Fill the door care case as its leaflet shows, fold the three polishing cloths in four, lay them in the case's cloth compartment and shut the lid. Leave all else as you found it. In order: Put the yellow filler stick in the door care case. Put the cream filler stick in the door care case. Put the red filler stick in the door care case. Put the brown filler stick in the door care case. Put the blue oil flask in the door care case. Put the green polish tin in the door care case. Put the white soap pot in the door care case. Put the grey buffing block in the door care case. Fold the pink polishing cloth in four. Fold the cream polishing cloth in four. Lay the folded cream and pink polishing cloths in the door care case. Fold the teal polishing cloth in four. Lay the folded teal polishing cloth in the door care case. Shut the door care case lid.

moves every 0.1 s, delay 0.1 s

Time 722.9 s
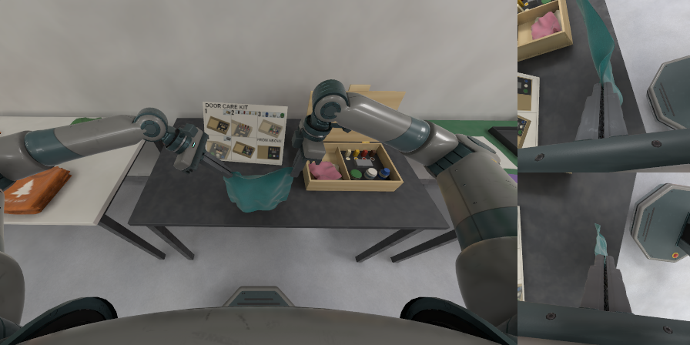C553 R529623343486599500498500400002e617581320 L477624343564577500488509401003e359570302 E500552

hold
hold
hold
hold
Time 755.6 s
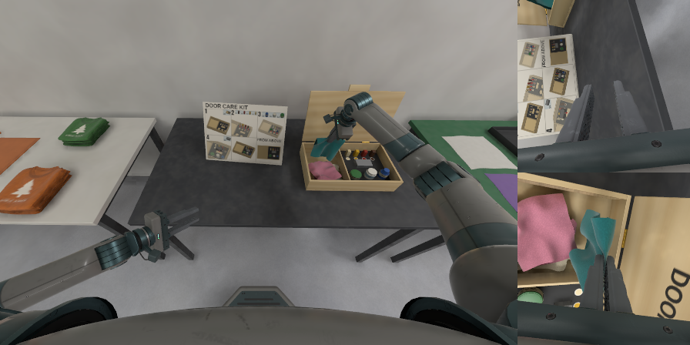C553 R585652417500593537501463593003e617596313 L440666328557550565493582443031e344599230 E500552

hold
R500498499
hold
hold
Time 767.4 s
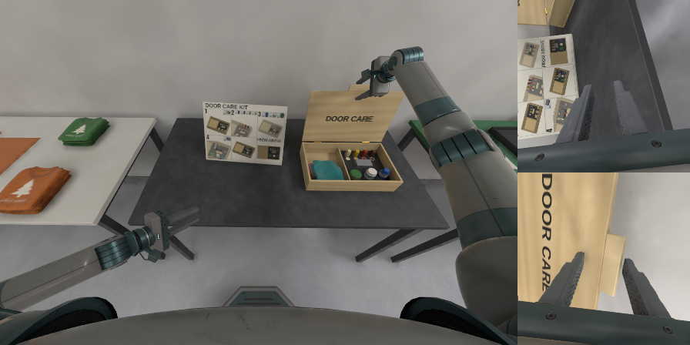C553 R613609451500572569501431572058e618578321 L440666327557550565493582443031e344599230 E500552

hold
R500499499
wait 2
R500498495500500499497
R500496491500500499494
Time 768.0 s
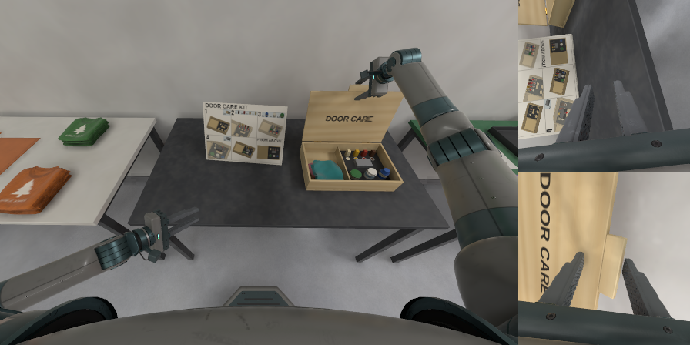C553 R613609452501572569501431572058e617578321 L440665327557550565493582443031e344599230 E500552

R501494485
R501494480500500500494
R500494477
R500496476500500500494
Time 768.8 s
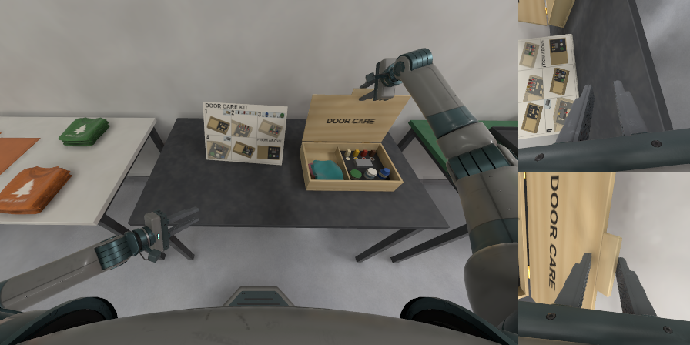C553 R613606440502571570501430571037e627581313 L440666328557550565493582443031e344599230 E500552

R500500475
R500500476499500500496
R500501476
R500501476
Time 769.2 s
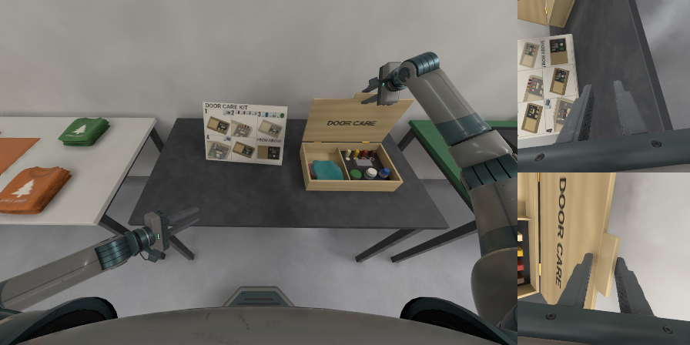C553 R613606432502571570501430571033e632583307 L440666328557550565493582443031e344599230 E500552

R500501476
R500501476500499501496
R500502476
R500503477
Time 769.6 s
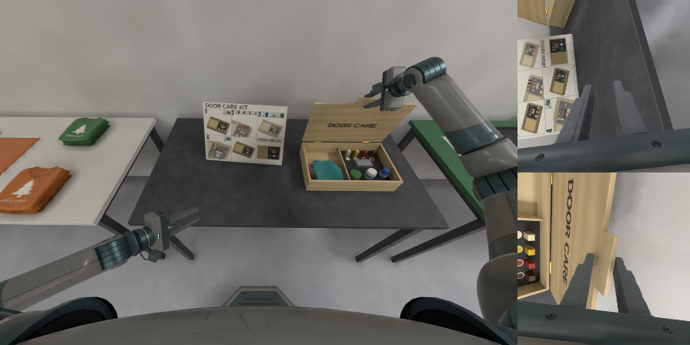C553 R613607424501572570501430572029e637584301 L440666328557550565493582443031e344599230 E500552

R500504477
R500504478500500500497e512499485
R500503481
R499502485
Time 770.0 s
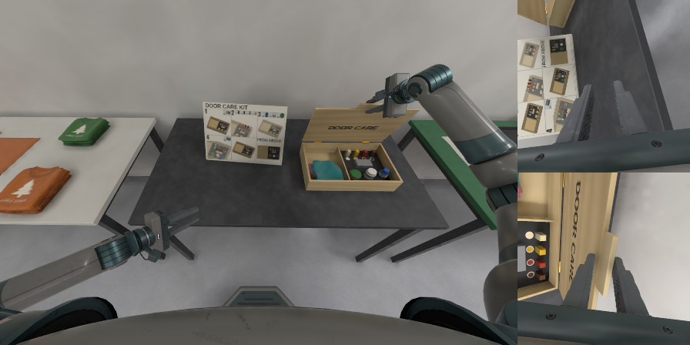C553 R613608417501571570501430571026e642585295 L440666328557550565493582443031e344599230 E500552

R500501490
hold
R500500498
hold
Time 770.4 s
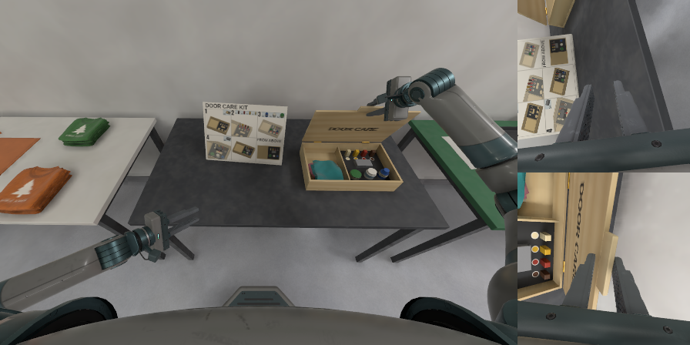C552 R613609414501571570501430571026e644585292 L440666328557550565493582443031e344599230 E500552

hold
R500500495
R500502489499500500497
R500505481
R500508475
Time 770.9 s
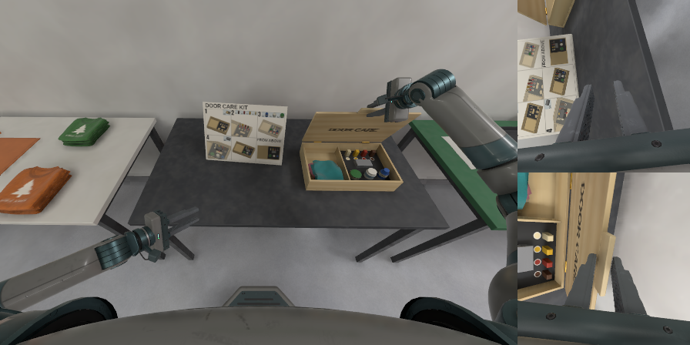C553 R612610412501572569501431572023e645585291 L440666328557550565493582443031e344599230 E500552

R499510471
R499513470501500500500
R499514470502500500500
R500516470503500500497
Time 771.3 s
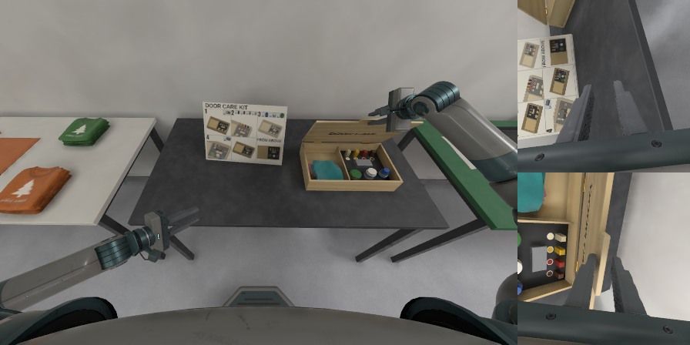C552 R612613403501572570501430572023e649586284 L440666328557550565493582443031e344599231 E500552

R500517471503500500500
R500518471504500501500
R499519473504500500500
R499520474504500500500e512497472
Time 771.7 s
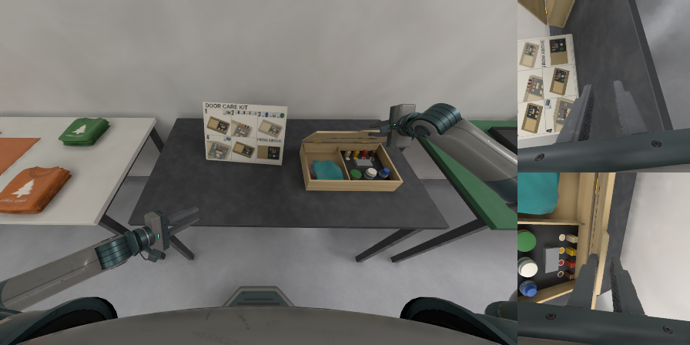C552 R612620394501569573501427569020e653586273 L440666328557550565493582443031e344599231 E500552

R499521475504500500500
R499522475504499500500
R499523476504499500500
R499523477504500500500
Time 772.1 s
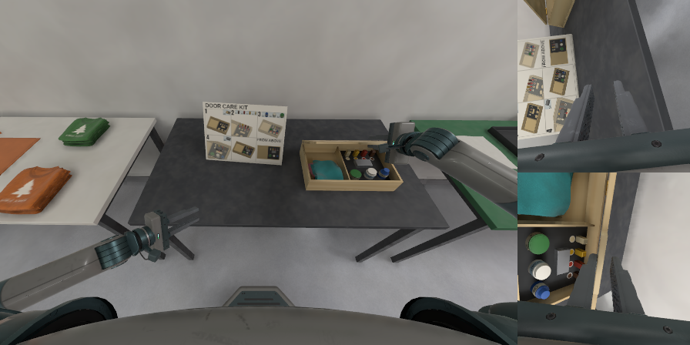C552 R612627385501565576501424565020e657585264 L440665328557550565493582443031e344599231 E500552

R499524478504500500500
R499525479504500500500
R499526481504500500500
R499527482504500500500
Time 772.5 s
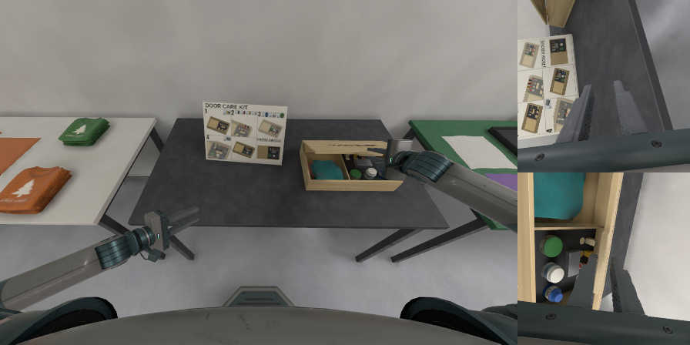C552 R612636378501561579501421561020e659586256 L440665328557550565493582443031e344599231 E500552

R499527484504500500500
R499527485504500500503
R499525486504500500500e494521482
R500524488e491527480
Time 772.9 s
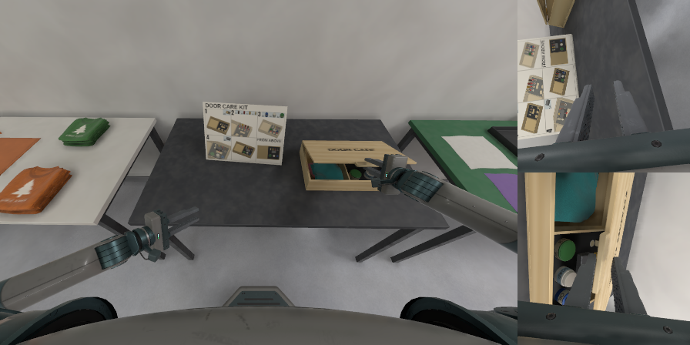C552 R612646373501558582501418558024e659590250 L440665328557550565493582443031e344599231 E500552

R500523489503500500500e488531479
R500522491503500500500e486533479
R500521492503500500500e484534479
R500519493503500500500e483533480
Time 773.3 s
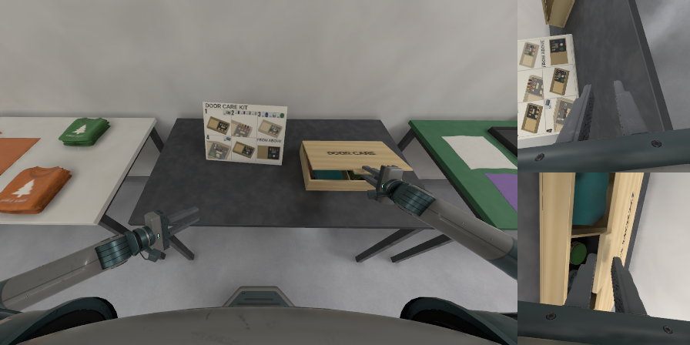C552 R612654370501555584501416555024e655599243 L440666328557550565493582443031e344599231 E500552

R500518494503500500500
R500516495503500499500
R500515496
R500512497502500500500
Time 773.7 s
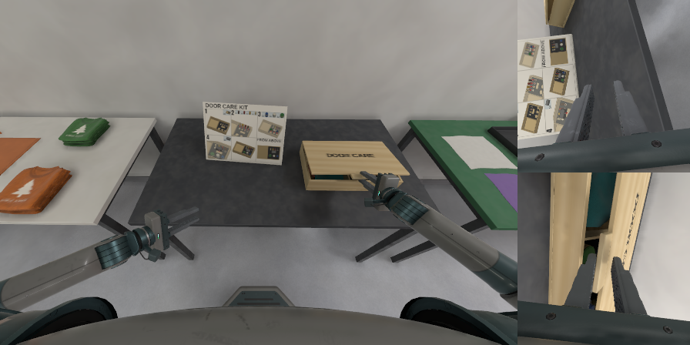C552 R612660369501552585500415552024e650609237 L440665328557550565493582443031e344599231 E500552

R500509497
R500506498
R500503498501501500500
hold
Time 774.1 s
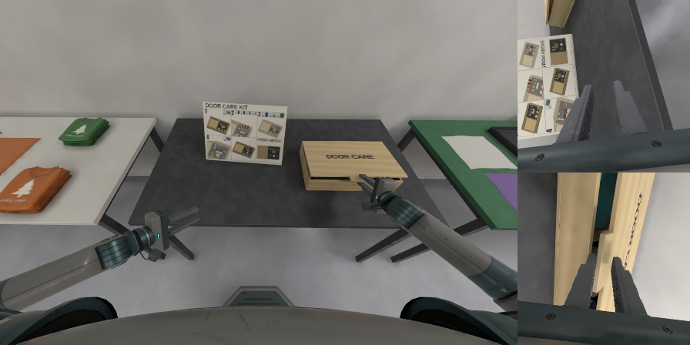C552 R612664368501551586501414551024e648612235 L440665328557550565493582443031e344599231 E500552

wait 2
R500499499
R500500499
R500502499
R500504499
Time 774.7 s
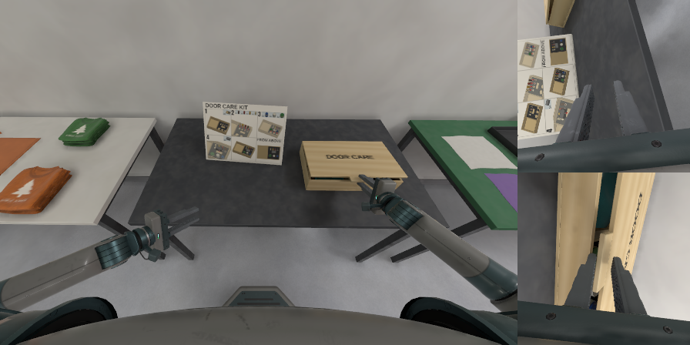C552 R612664368501551586501414551024e647613235 L440665328557550565493582443031e344599231 E500552

R500504499
R500504499
R500504499
R500504499
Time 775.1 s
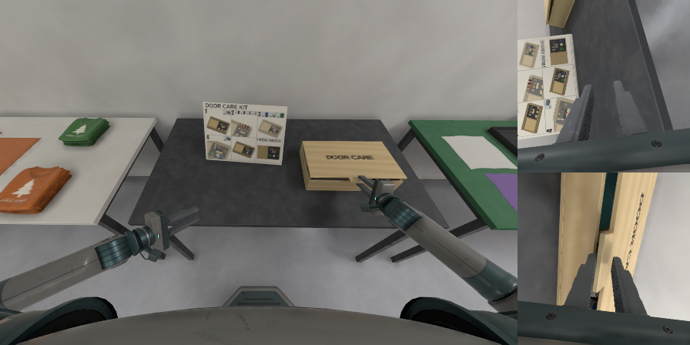C552 R612666368501551586501414551024e646615234 L440665328557550565493582443031e344599231 E500552

R500504499
R500504499
R500504499
R500504499
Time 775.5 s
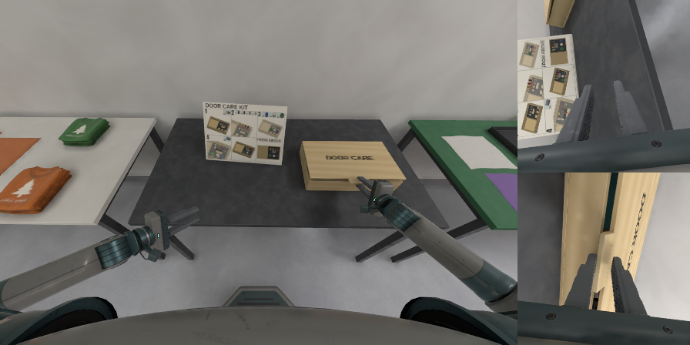C552 R612668368501551586501414551024e646616234 L440665328557550565493582443031e344599231 E500552

R500504499
R500504499
R500504499
R500504498
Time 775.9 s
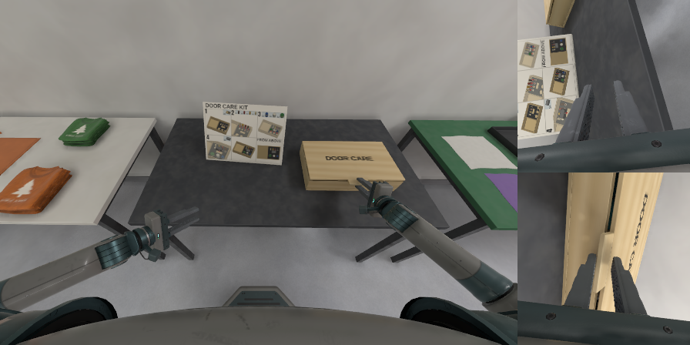C552 R612670368501551586501414551024e645617234 L440665328557550565493582443031e344599231 E500552

R500504498e500499501
R500504498e500499501
R500503499e500500501
R500505499e498503500
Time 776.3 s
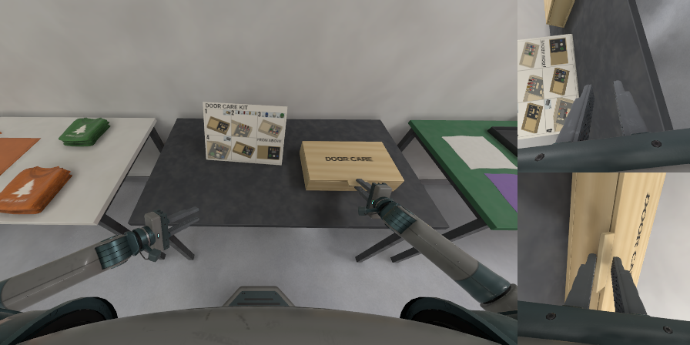C552 R612671367501550586501414550023e644617234 L440666328557550565493582443031e344599231 E500552

R500505499e498504500
R500505498e498503499
R500505498e498503499
R500506498e497503499
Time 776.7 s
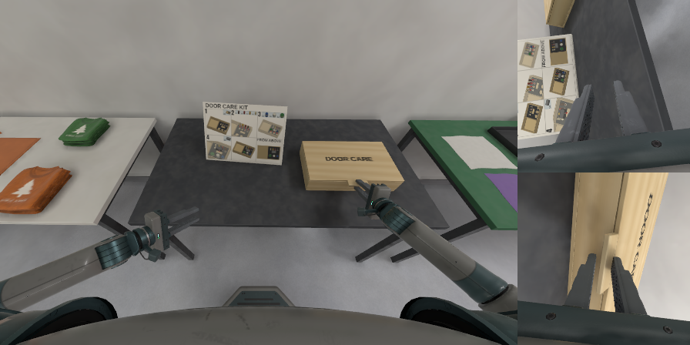C552 R612673368501550586501414550024e644618234 L440665328557550565493582443031e344599231 E500552

R500507498e497503500
R500499499
hold
hold
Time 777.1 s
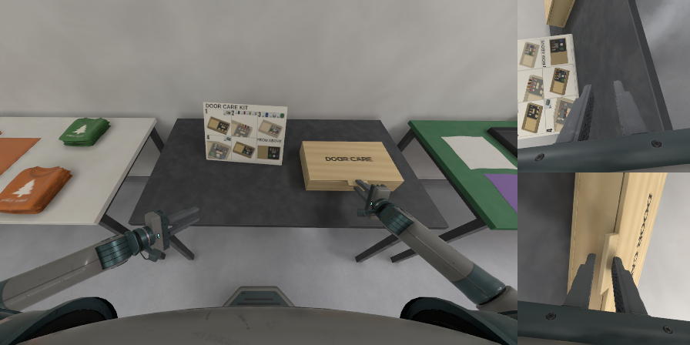C552 R612673368501549587501413549024e643619234 L440666328557550565493582443031e344599232 E500552

hold
hold
hold
R500499498500500500507
R500498497500500500516
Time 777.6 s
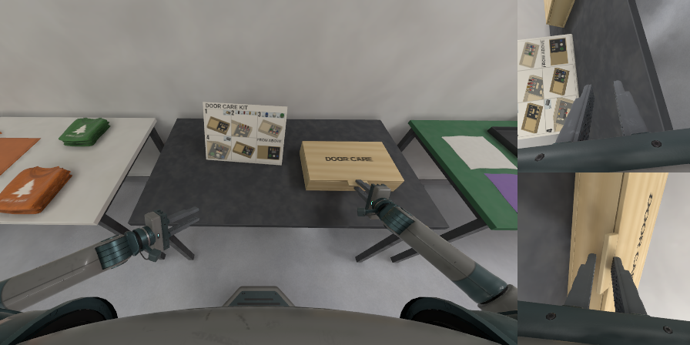C552 R612673368501550586501414550024e644618234 L440666328557550565493582443031e344599231 E500552

R500497496
R500495495500500500503
R500492490e502498491
R500489484500500500503e501498484
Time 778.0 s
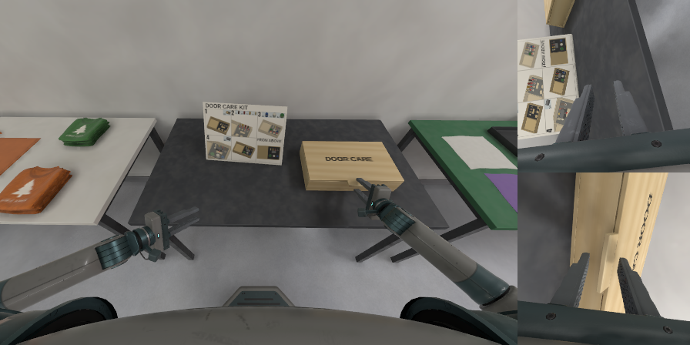C552 R612672367501550586501414550043e644618233 L440666328557550565493582443031e344599231 E500552

R499487478e502496479
R499485474e504492477
R500485468e506488472
R500485463500500500504e503489465
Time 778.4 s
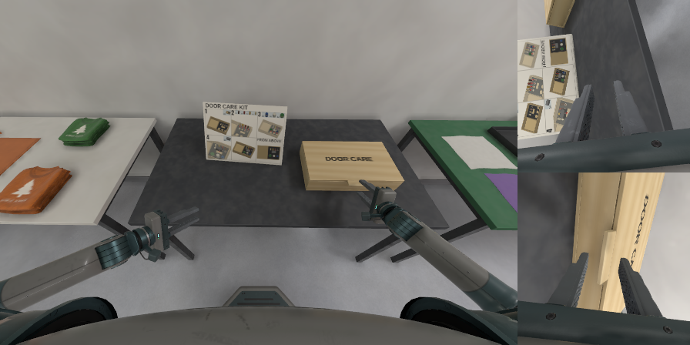C552 R612668360501551586501414551046e645616226 L440665328557550565493582443031e344599231 E500552

R500486458e502488460
R499486456e501486458
R499488461
R499491470e496493469
